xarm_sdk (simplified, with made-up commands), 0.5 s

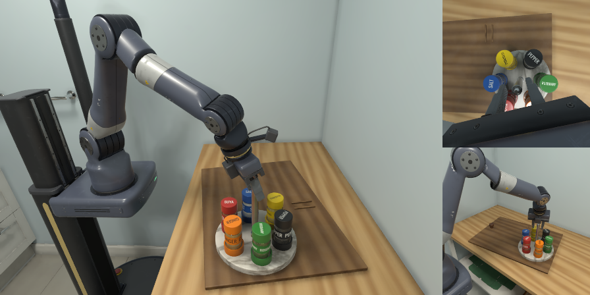R 563 -196 183, 30 14 -94, 43 -90 1, 40. Base. Camera 548 -725 556, -11 90 -43, 99 9 -6
arm.set_servo_cartesian([562.7, -196.3, 182.8, 179.6, -19.2, 25.7])
arm.set_gripper_position(307)
base.move(0.0, 0.0, 0.0)

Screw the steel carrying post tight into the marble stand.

arm.set_servo_cartesian([562.8, -196.7, 181.7, 179.6, -0.5, 33.5])
